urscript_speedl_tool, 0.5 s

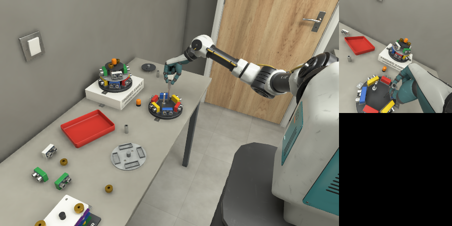R 48 593 976, -13 96 -23, -92 -3 38, 3, tips 16 34 124, 16 59 125, 6 45 62, -10 42 56, -22 42 50. Base. Camera 737, 5 63 78, 100 -7 0

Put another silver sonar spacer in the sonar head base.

speedl(in_tool([-0.014, -0.002, 0.047, 0.00, 0.00, 0.00]), a=5)
rq_move(254)
set_thumb([0.000, 0.000, 0.000])
set_index([0.000, 0.000, 0.000])
set_middle([0.000, 0.000, 0.000])
set_ring([0.000, 0.000, 0.000])
set_little([0.000, 0.000, 0.000])
set_base([0.000, 0.000, 0.000])
